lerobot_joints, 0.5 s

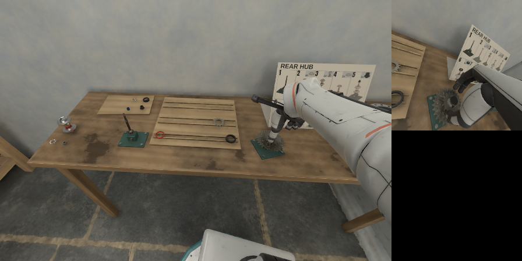R joints -1 -12 125 -31 39 24, 554 -15 100, 1 0 -100, 95 -31 1, 65, tips 21 23 177, 33 109 178, 9 109 178, -14 57 94, -31 56 84. Torso joints 357. Base. Camera 18 177 604, 67 17 -72, 25 -97 0
{"j1.pos": -1.0, "j2.pos": -12.0, "j3.pos": 124.6, "j4.pos": -31.1, "j5.pos": 38.7, "j6.pos": 23.5, "grip.pos": 47, "thumb_x.pos": 21.4, "thumb_y.pos": 23.5, "thumb_z.pos": 176.8, "index_x.pos": 33.3, "index_y.pos": 109.3, "index_z.pos": 178.0, "middle_x.pos": 9.2, "middle_y.pos": 109.5, "middle_z.pos": 177.7, "ring_x.pos": -14.1, "ring_y.pos": 57.1, "ring_z.pos": 94.2, "little_x.pos": -30.7, "little_y.pos": 55.7, "little_z.pos": 84.2, "t1.pos": 357.0, "forward.pos": 0.0, "left.pos": 0.0, "turn_left.pos": 0.0}

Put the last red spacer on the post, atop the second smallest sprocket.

{"j1.pos": -0.9, "j2.pos": -13.1, "j3.pos": 121.8, "j4.pos": -30.3, "j5.pos": 42.9, "j6.pos": 19.9, "grip.pos": 47, "thumb_x.pos": 21.4, "thumb_y.pos": 23.7, "thumb_z.pos": 176.8, "index_x.pos": 33.7, "index_y.pos": 110.0, "index_z.pos": 178.2, "middle_x.pos": 9.2, "middle_y.pos": 109.5, "middle_z.pos": 177.7, "ring_x.pos": -14.2, "ring_y.pos": 57.1, "ring_z.pos": 94.2, "little_x.pos": -30.6, "little_y.pos": 55.9, "little_z.pos": 84.3, "t1.pos": 357.0, "forward.pos": 0.0, "left.pos": -0.1, "turn_left.pos": 0.0}
